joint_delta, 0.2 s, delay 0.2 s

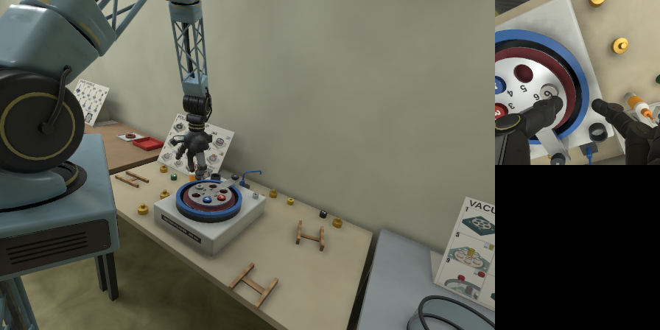R joints -39 40 3 117 -6 22 -44, 489 388 175, 2 1 -100, -3 100 1, 43, tips 0 -34 176, 30 125 157, 0 32 178, -30 124 158. Torso joints 647. Base. Camera 162 -456 630, 52 75 -41, 85 -51 13

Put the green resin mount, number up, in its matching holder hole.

R479565546404440536420501t500500500i500500500m500500500r500501499 B500500500
